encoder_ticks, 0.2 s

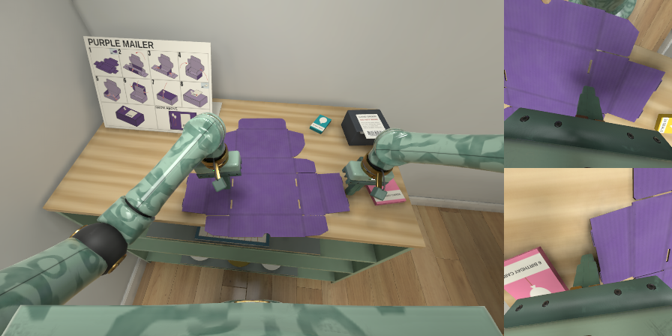R joints 82 51 -115 91 101 -59 58, 449 -299 815, 0 11 -99, -1 99 11, 0. L joints 36 10 -40 93 82 -133 93, 443 73 860, -1 -12 -99, 0 99 -12, 0. Torso joints 372. Base. Head 0 55. Camera 126 0 1398, 57 0 -82, 0 -100 0
2985,2626,737,3081,3193,1372,2704,0,2452,2160,1598,3105,2982,533,3108,0,372,0,0,2048,2049,2675

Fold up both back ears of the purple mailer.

2985,2626,737,3082,3193,1372,2705,0,2467,2088,1564,3033,2910,595,3092,0,373,0,0,2048,2049,2675
